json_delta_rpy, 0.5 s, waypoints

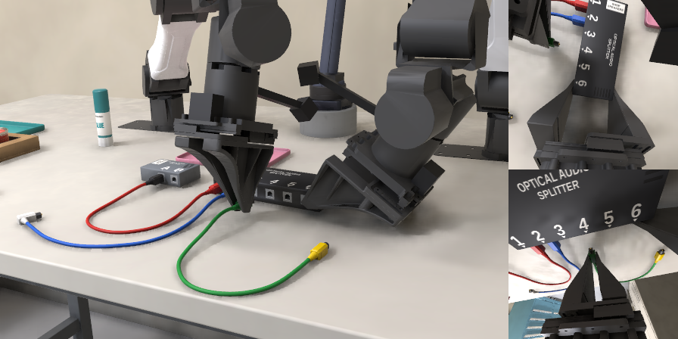R 424 59 20, 28 -2 -96, 12 99 1, 9. L 348 125 17, -6 -57 -82, -100 9 1, 60. Camera 991 379 256, -84 -45 -29, -46 89 -4

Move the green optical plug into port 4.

{"right": {"position": {"x": -22.4, "y": 5.4, "z": -6.2}, "rotation": {"roll": -0.5, "pitch": 3.7, "yaw": 1.0}, "grip": 0.00}, "left": {"position": {"x": -0.1, "y": -0.1, "z": 0.1}, "rotation": {"roll": -0.1, "pitch": 0.0, "yaw": -0.1}, "grip": 0.66}}
